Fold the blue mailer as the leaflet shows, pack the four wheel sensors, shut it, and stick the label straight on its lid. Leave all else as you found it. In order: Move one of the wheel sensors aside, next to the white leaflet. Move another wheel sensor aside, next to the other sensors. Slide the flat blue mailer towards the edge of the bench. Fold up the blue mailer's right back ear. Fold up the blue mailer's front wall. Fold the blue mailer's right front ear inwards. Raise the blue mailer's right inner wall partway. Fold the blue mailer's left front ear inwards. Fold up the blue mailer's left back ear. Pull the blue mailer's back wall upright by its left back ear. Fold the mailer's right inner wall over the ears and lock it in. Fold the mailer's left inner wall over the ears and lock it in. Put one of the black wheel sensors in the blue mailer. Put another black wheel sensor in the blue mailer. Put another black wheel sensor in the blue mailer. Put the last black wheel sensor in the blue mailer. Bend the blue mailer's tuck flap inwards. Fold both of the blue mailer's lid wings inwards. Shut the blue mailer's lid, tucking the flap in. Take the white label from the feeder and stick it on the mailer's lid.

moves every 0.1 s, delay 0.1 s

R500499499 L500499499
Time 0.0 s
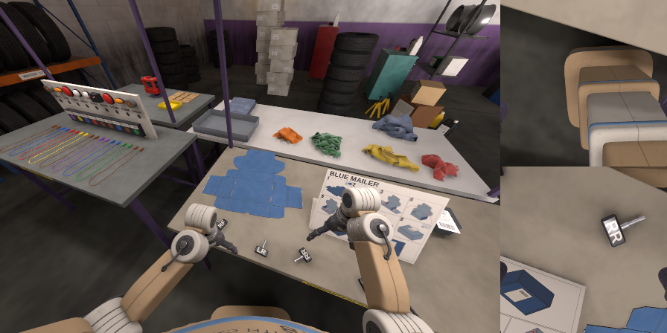C544 R571651312500600500400500502126t500426646i500574647e568611247 L467660304500600500600500498126t500575646i500426647e433612248 E501543

L500498501501501500500
L501494509505506501500
R499498499 L503488522511516503500
L507481536518527506500
L513472548525537509500
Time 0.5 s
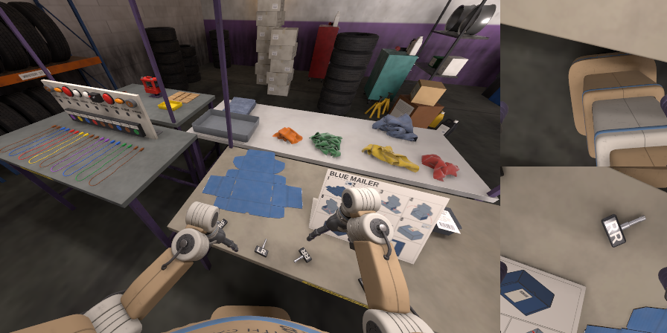C544 R571651312500600500400500502126t500426646i500574647e568611247 L468658309498600507599503488126t500575646i500426647e432611251 E501543

L521463554530548513500
L532455553534558517500
L543452543535566522500
L549458526535572528500
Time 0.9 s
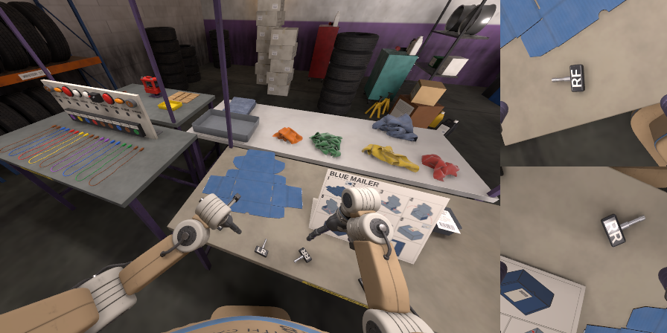C544 R571651312500600500400500502126t500426646i500574647e568611247 L477643332499587549568536436126t500575646i500426647e425606263 E501543

L548468508534578535500e469466540
L536485491530578538500e467460537
L518498482524573537500e467454533
L499504483516563533500e469448530
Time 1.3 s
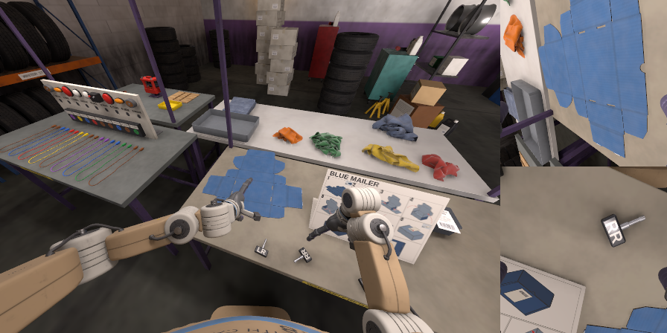C544 R571651312500600500400500502126t500426646i500574647e568611247 L496629339531564570463576447126t500575646i500426647e413591280 E501543

L481502492507550526500e474444527
L467498500498537521500e478442523
L454494503492526519500e482441518
L444489502488519518500e483440512
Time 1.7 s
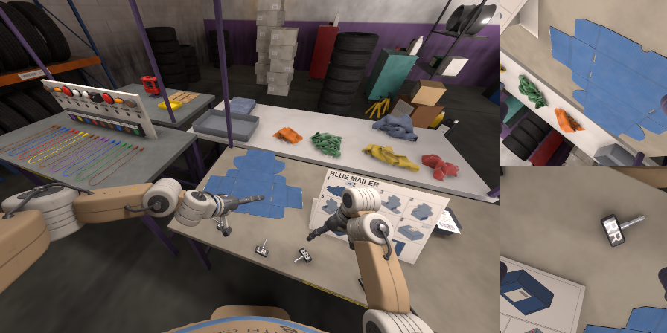C544 R571651312500600500400500502126t500426646i500574647e568611247 L492631335550572547416554505126t500575646i500426647e401569291 E501543

L436483499485513518500e485444506
L433477496484507517500e488447502
L437474492484503515500e490452498
L442471490485499512500e493457495
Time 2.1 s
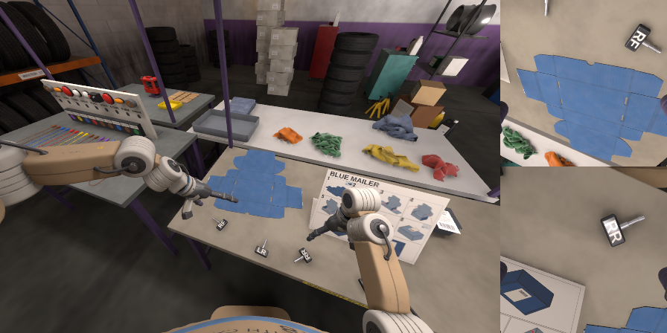C544 R571651312500600500400500502126t500426646i500574647e568611247 L466626334537590523407535515126t500575646i500426647e394547293 E501543

L450470489486497510500e493466494
L461473488488496507500e496473494
L471477488490496505500e498479495
L481482491493496504500
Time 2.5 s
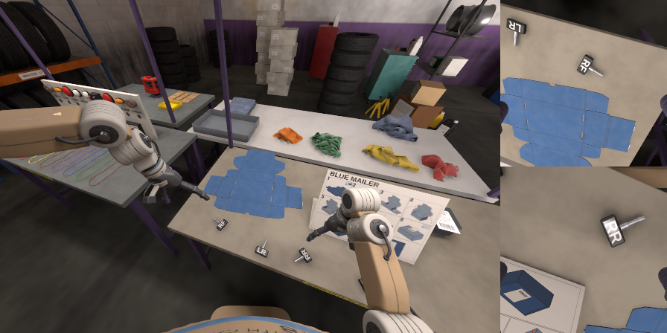C544 R571651312500600500400500502126t500426646i500574647e568612247 L444615329524597506403524507126t500575646i500426647e389532290 E501543

L490489494495497502500
hold
hold
hold
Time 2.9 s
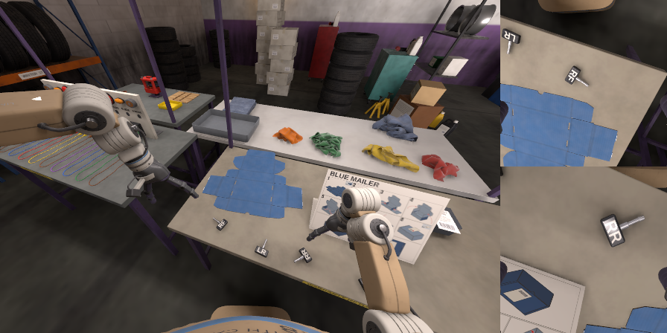C544 R571651312500600500400500502126t500426646i500574647e568611247 L438610327521598500402521501126t500575646i500426647e388528288 E501543

hold
hold
L501497497
hold
hold
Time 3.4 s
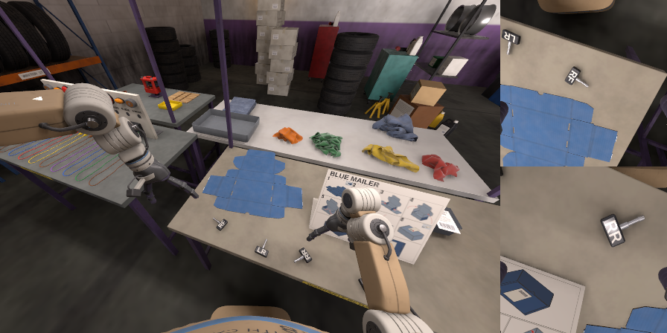C544 R571651312500600500400500502126t500426646i500574647e568611247 L438610326521598499402521501126t500575646i500426647e388528288 E501543

hold
R501499500
R501496505503500499500
R502491514507500497500
R502485525512500494500
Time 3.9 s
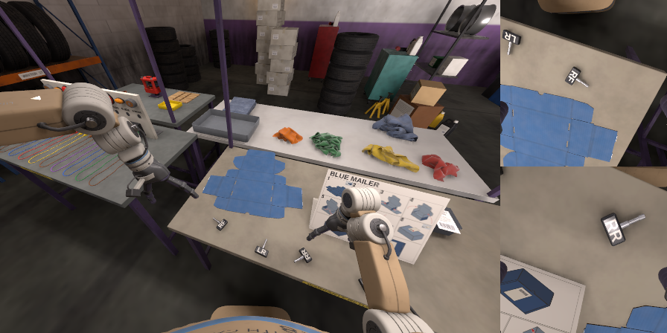C544 R571650313501600501400500502126t500426646i500574647e569611247 L438610326521598499402521501126t500575646i500426647e388528288 E501543

R501478536517500493500
R497470545522499493500
R491462552527498493500
R483456554530496495500
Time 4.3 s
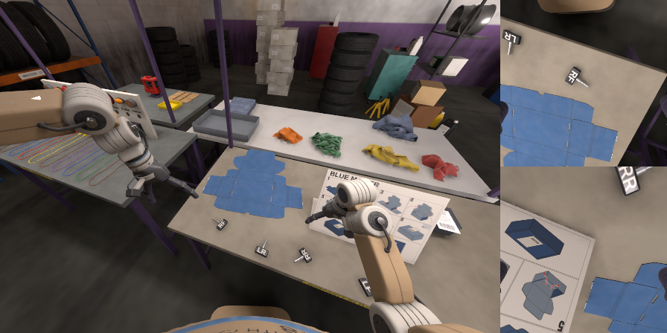C544 R571642328510597524400510502126t500426646i500574647e574610251 L438610326521598499402521501126t500575646i500426647e388528288 E501543

R472451552533493498500
R458449545533488501500
R443452535531480504500e530480523
R428460520527472507500e531476524
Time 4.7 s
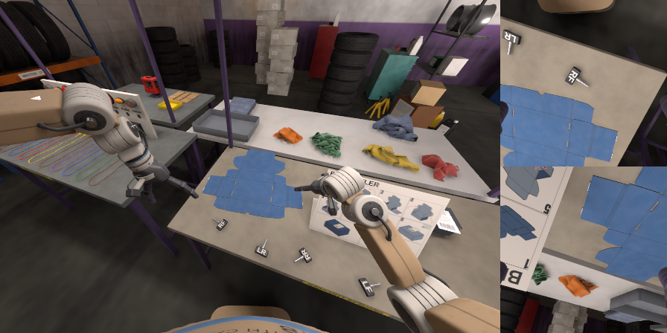C544 R559622351510576565401514498126t500426646i500574647e586604260 L438610326521598499402521501126t500575646i500426647e388528288 E501543

R419476498519464509500e532473522
R422498472508459510500e533470519
R438523447494459509500e534466517
R463543429481462506500e534460516
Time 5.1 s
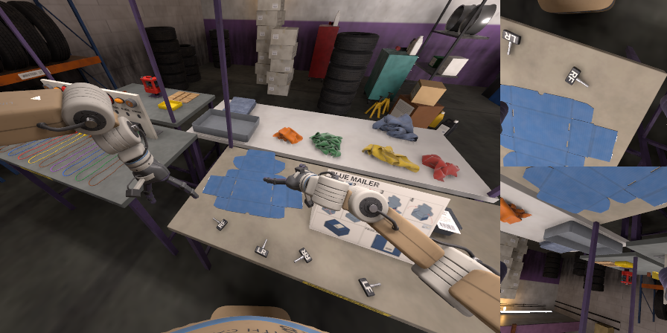C544 R527611353468554578410509457126t500426646i500574647e600593269 L438610326521598499402521501126t500575646i500426647e388528288 E501543

R490545428471470503500e529454519
R511529449468484500500e518451524
R522511474471495496500e507450528
R527498492474502494500e501450527
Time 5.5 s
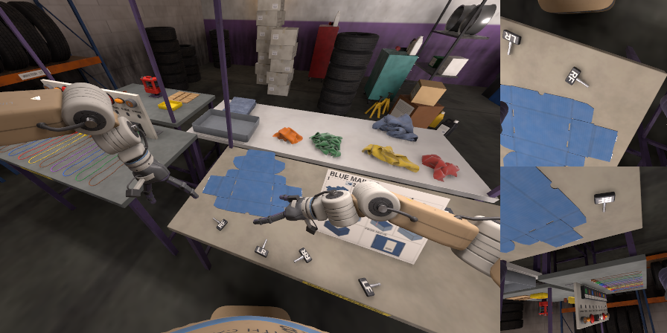C544 R518628326440571538434483427126t500426646i500574647e611576277 L438610326521598499402521501126t500575646i500426647e388528288 E501543

R533491499476508492500e499450522
R539487501478513489500e499450517
R542484502480515488500e497453513
R545481503482518488500e498455508
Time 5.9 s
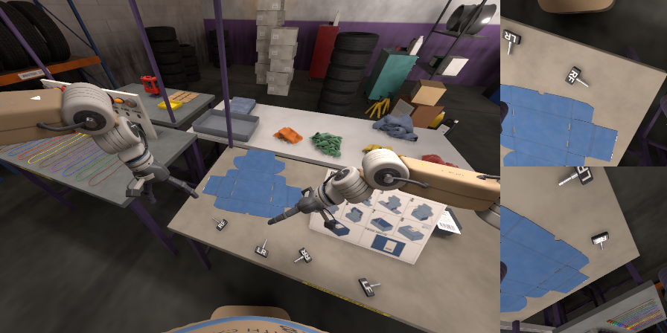C544 R532626323451586516425468443126t500426646i500574647e613556285 L438610326521598499402521501126t500575646i500426647e388528288 E501543

R543478503484519489500e498459506
R541477502486520490500e497462502
R536477501488519491500e497469501
R531479499491517492500e496475500
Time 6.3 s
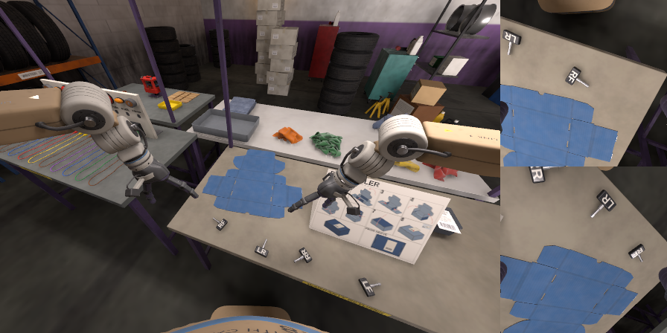C544 R551618325468595506408470473126t500426646i500574647e613538286 L438609326521598499402521501126t500575646i500426647e388527288 E501543

R524481499493514493500e496478500
R518484499495511495500e496483500
R512488499496508497500e497488500
R507494498498505498500
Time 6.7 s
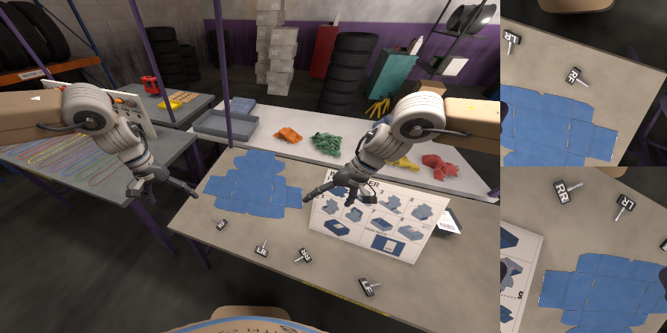C544 R562611325478597501403478497126t500426646i500574647e613529285 L438610326521598499402521501126t500575646i500426647e388528288 E501543

hold
hold
hold
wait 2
R499498497
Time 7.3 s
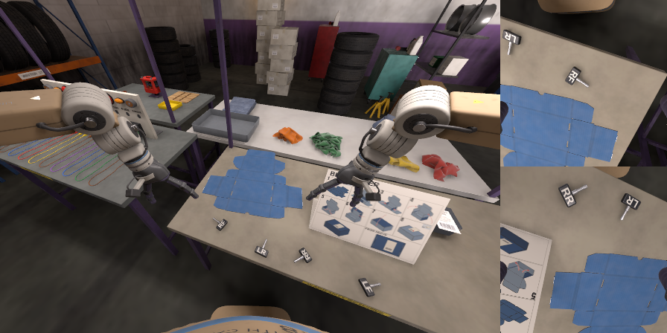C544 R564610325479598500402479502126t500426646i500574647e613527285 L438610326521598499402521501126t500575646i500426647e388527288 E501543

R499497497
hold
hold
hold
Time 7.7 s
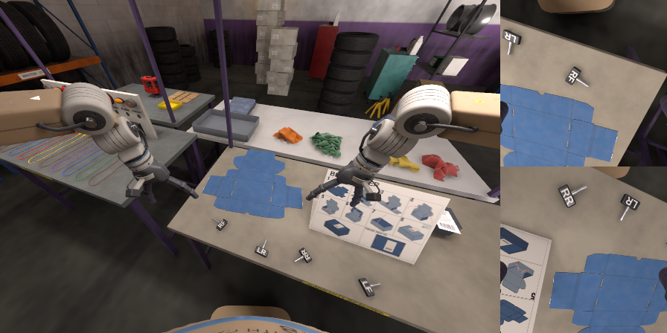C544 R563610324479598500402479502126t500426646i500574647e613527285 L438610326521598499402521501126t500575646i500426647e388528288 E501543

B503503498
B509510494
B517518488
R497499501 B524526483
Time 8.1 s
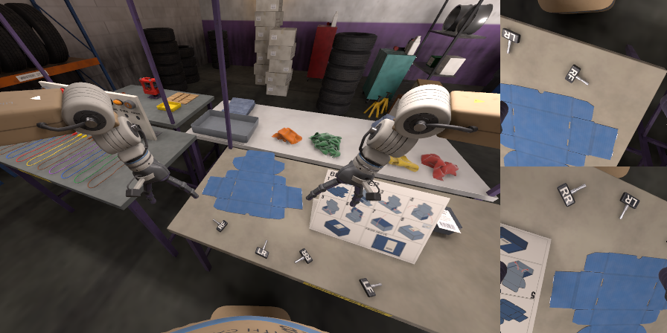C544 R563610325479598501402479502126t500426646i500574647e612527286 L438609327521598500402521501126t500575646i500426647e387528288 E501543

L497500501500500500500 B530533479
B535537476
B538540474
B538540474
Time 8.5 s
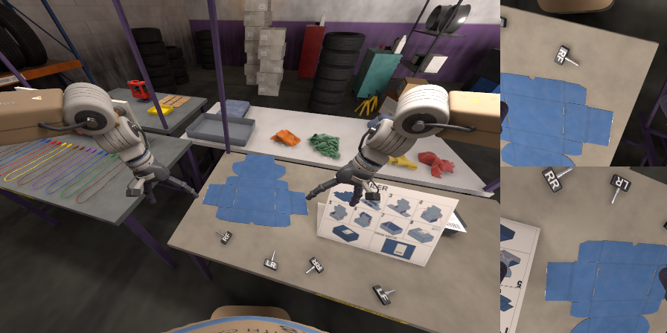C544 R563610325479598500402479502126t500426646i500574647e614527285 L438610327521598500402521501126t500575646i500426647e390528285 E501543

B536538475
B532534478
B526528482
B520522486
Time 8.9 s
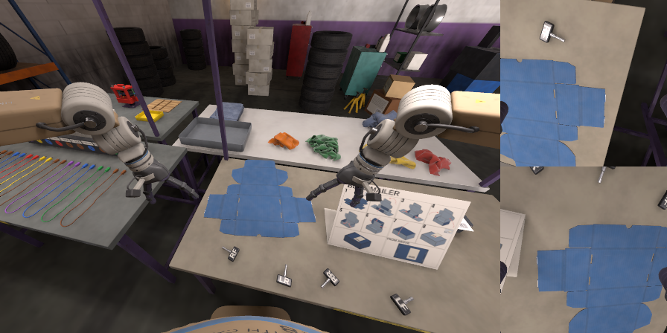C544 R564610324480598500402480502126t500426646i500574647e615527283 L439610326521598499402521501126t500575646i500426647e390527285 E501543

B512513492
hold
hold
hold
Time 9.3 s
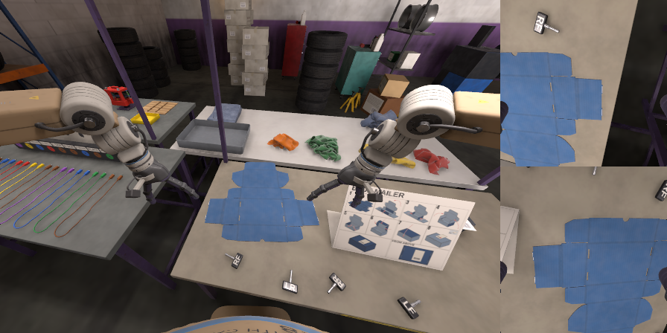C544 R564609323480598500402480502126t500426646i500574647e615527283 L439610325521598499402521501126t500575646i500426647e389527287 E501543

hold
hold
hold
hold
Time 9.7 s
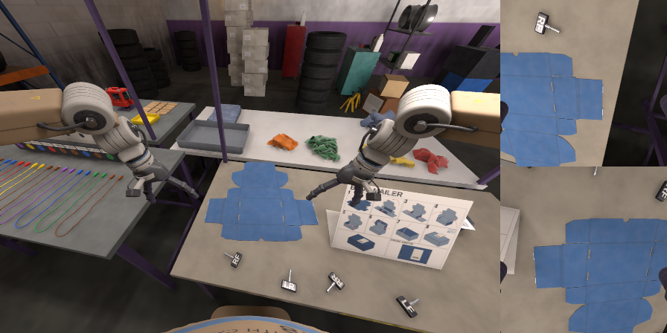C544 R564610324479598500402479502126t500426646i500574647e613527285 L438609326521598500402521501126t500575646i500426647e388527288 E501543

hold
hold
R500501499 L500501499
R500506499e499514503 L500506499e502514503
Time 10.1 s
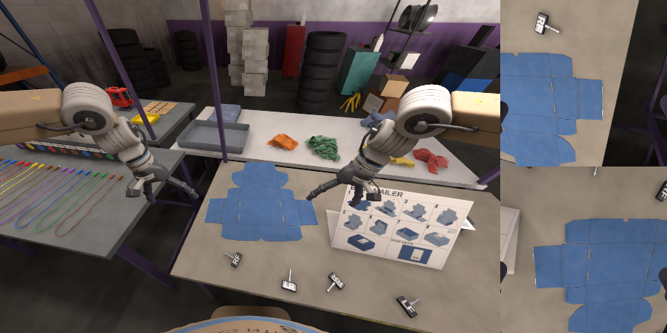C544 R564610324479598500402479502126t500426646i500574647e613527285 L438609326521598500402521501126t500575646i500426647e388527288 E501543

R500511499e499524503 L500511499e501524503
R500517498e500530502 L500517499e501530502
R499521498e499532503 L500520498e501531502
R499525498e498533503 L500525498e501533503
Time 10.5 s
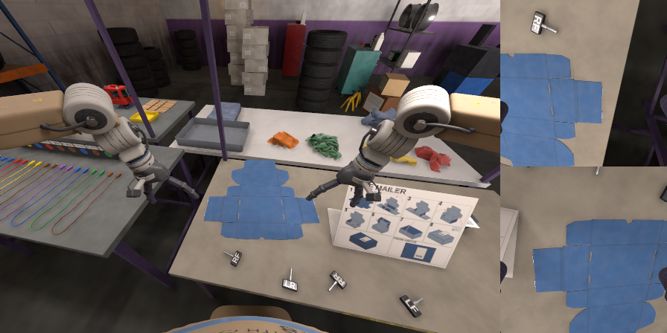C544 R564610324479598500402479502126t500426646i500574647e614529285 L439610326521598500402521501126t500575646i500426647e388530288 E501543

R500524499e498530503 L500524499e502531503
R500520499e498527502 L500521498e502527503
R500516499e498523502 L500516499e502523502
R500518498e498524502 L500518498e502524502
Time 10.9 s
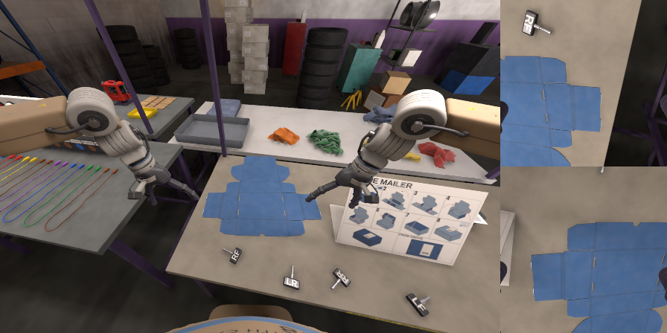C544 R563612324479598500402479502126t500426646i500574647e614534285 L439612326521598500402521501126t500575646i500426647e387534289 E501543

R500518498e498524502 L500518498e502524502
R500519499e498525502 L500519498e502524502
R500520499e498526502 L500520499e502525502
R500521498e498527502 L500521499e502527502
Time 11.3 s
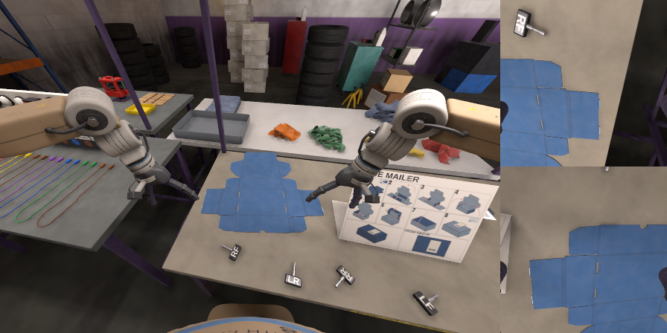C544 R564612324479598500402479502126t500426646i500574647e614535286 L438611326521598500402521501126t500575646i500426647e387535289 E501543

R500520498e498526502 L500520499e502527502
R500520498e498526502 L500520498e502526502
R500516499e498521502 L500516498e502520502
R500517499e498519502 L500517499e502519502
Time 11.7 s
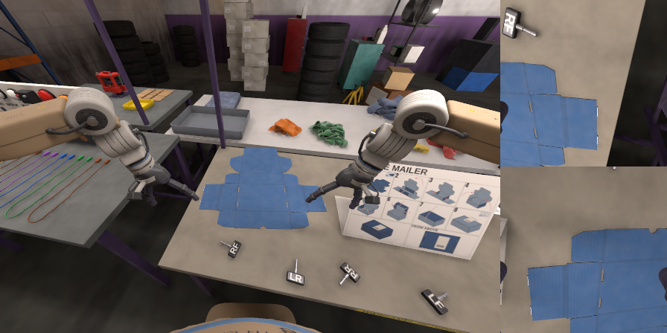C544 R564612324479598500402479502126t500426646i500574647e614538285 L438612325521598499402521501126t500575646i500426647e387538289 E501543

R500518498e498520502 L500517499e502519502
R500514499e498516502 L500514499e502516502
R500513499e498514502 L500513499e501515502
R500515498e499516502 L500516498e501517501
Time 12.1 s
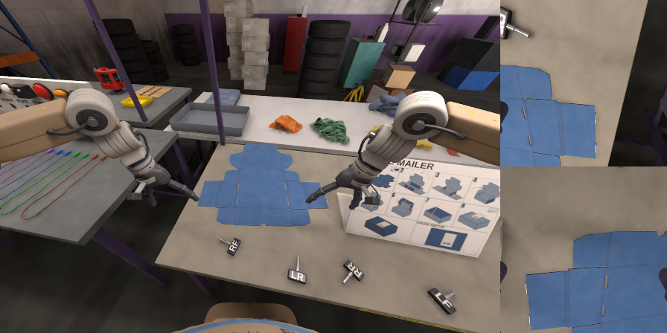C544 R564612324479598500402479502126t500426646i500574647e614539285 L438612325521598500402521501126t500575646i500426647e387539289 E501543

R500518498e499521503 L500518498e501521501
R500517499e498520502 L500517499e501519502
R500512499e498517502 L500512499e502516502
R500507499e499511503 L500507498e502511501
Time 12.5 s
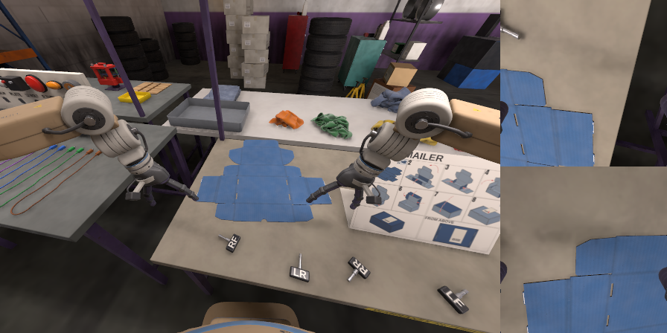C544 R564611323480598500402480502126t500426646i500574647e614537285 L438611325521598500402521501126t500575646i500426647e387537288 E501543

hold
R500500498
hold
hold
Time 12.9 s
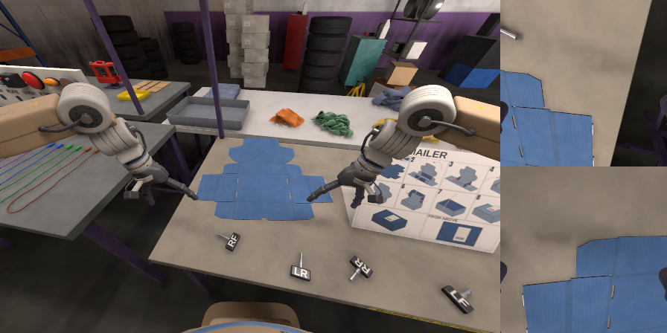C544 R564609323479598501402479502126t500426646i500574647e614538285 L438609324521598500402521501126t500575646i500426647e387538288 E501543

hold
E500504
E498520
E496539
E495549
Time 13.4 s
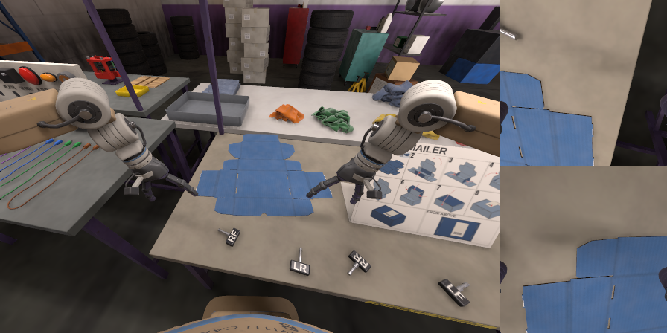C546 R563609323479598500402479501126t500426646i500574647e614537286 L438609325521598500402521501126t500575646i500426647e387537288 E501546

E496539
hold
hold
hold
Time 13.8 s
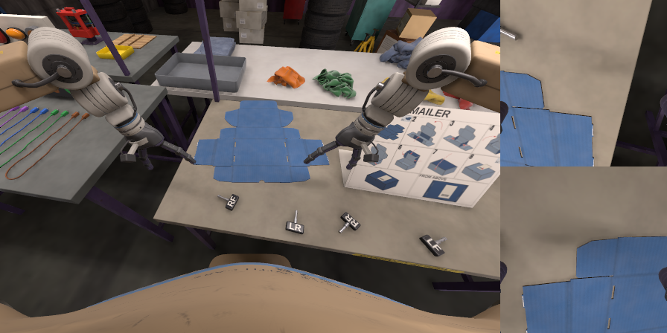C555 R562606326479598500402479500126t500426646i500574647e613534290 L437606326521598500402521499126t500575646i500426647e386534288 E500555

hold
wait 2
R493502489500502498500t500504500i500495500e497496502
R486506479499504497500t500512500i500488500e496492503
R483507475499504496500t500512500i500489500e493490505
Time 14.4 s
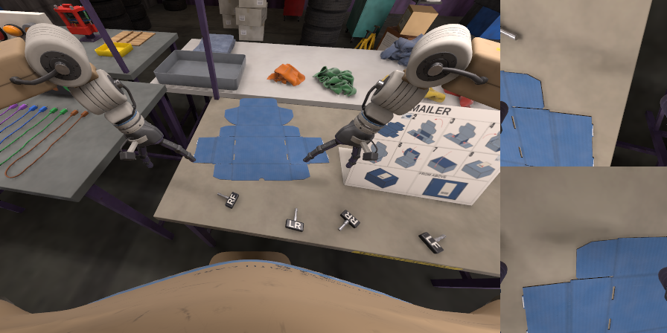C556 R561606325481598500402481501126t500427646i500572647e613533290 L436605326521598500402521499126t500575646i500426647e385534288 E500555

R483507474499504496500t500510500i500489500e491489506
R484507474499504497500t500507500i500489500e488489506
R484507474499504497500t500505500i500489500e487487507
R484507475499504497500t500505500i500489500e486488508 L501499499
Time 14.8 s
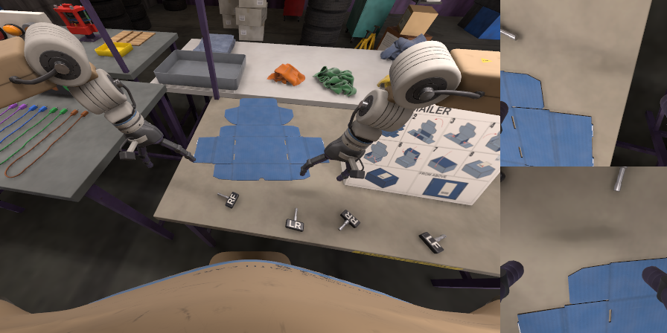C556 R554610315486599500401486507099t500441647i500557647e610528292 L436605326521598500402521499126t500575646i500426647e386534288 E500555

R484507475499504498500t500506500i500489500e483494508
R483507474499504498500t500507500i500496500e482499509
R484507475500503497500t500508500i500496500e478497511
R484507474500503497500t500508500e473496511
